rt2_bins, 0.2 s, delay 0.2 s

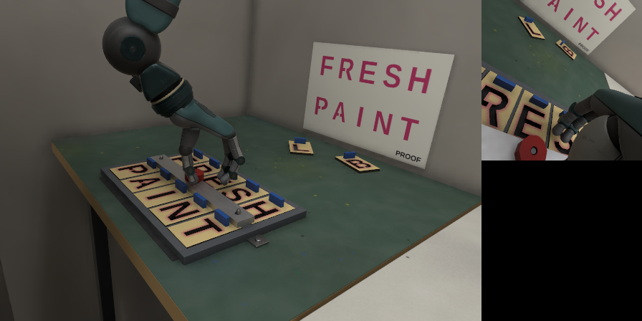R 215 -300 44, 0 0 -100, 42 -91 0, 35, tips 15 22 124, 23 70 125, 6 72 125. Base. Camera -319 -415 285, 93 11 -36, 14 -99 5

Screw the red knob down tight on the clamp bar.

0 132 136 128 127 129 135 160 129 127 128 128 128 128 128 128 128 128 128 128
